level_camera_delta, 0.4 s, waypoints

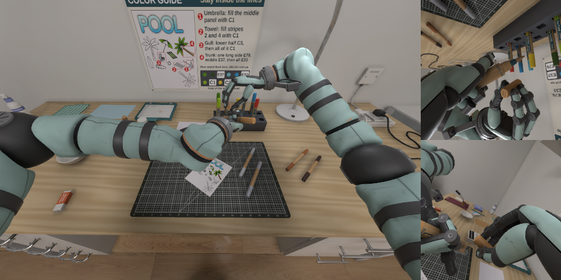R 57 220 381, -51 83 -24, -86 -46 23, 7, tips 13 28 104, 21 48 106, 5 48 105. L 72 203 362, 20 -38 90, -73 -68 -13, 0, tips 55 -80 66, 19 -39 47, 4 -38 44. Base. Head 0 23. Camera 431, 0 69 72, 100 0 0

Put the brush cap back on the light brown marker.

R487459499480522512493t500514495i498493498m500494497 L496477498545500537500t499500501i500497498m500495499 B500500500
